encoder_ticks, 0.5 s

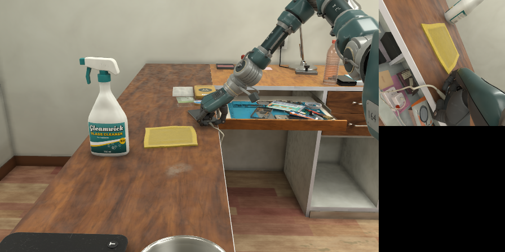R joints -9 119 -37 115 5 -10 80, 419 -468 338, 11 -32 -94, 94 34 0, 12, tips 17 27 106, 17 66 107, 6 44 75, -10 40 66, -22 39 60. Torso joints 547. Camera 461 655 759, 3 -94 -35, -100 -3 0
1947,3401,1630,3358,2105,1937,2961,12,17,27,106,17,66,107,6,44,75,-10,40,66,-22,39,60,547

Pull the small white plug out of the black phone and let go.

1939,3395,1634,3337,2106,1952,2958,12,17,27,106,17,66,107,6,44,75,-10,40,66,-21,39,60,547
